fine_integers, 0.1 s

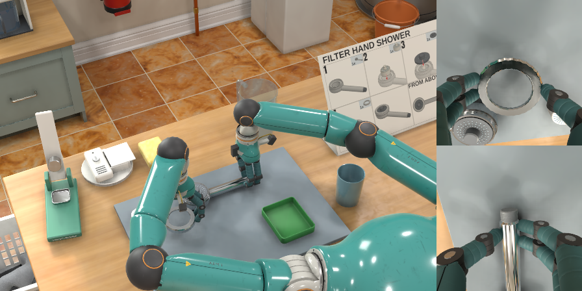R 515 189 35, 0 0 -100, -99 -11 0, 17, tips 0 -16 145, 12 18 146, -12 18 146. L 410 412 66, 1 0 -100, 12 99 0, 76, tips 0 48 145, 12 -44 147, -12 -46 147. Base. Camera -691 636 1351, 70 -21 -68, -31 -95 -2
51527,18871,3520,23408,-20946,-1,1694,0,-1617,14496,1151,1786,14569,-1151,1788,14567,41017,41203,6562,1802,31232,-54,7588,0,4814,14517,1151,-4416,14661,-1152,-4552,14651,0,0,0

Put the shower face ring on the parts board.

51531,18854,3499,23391,-20946,-19,233,0,1206,13080,1151,-851,13290,-1152,-864,13282,40861,41378,3977,1954,31265,-10,6092,0,3056,14353,1152,-3064,14552,-1151,-3095,14549,-4,-1,1
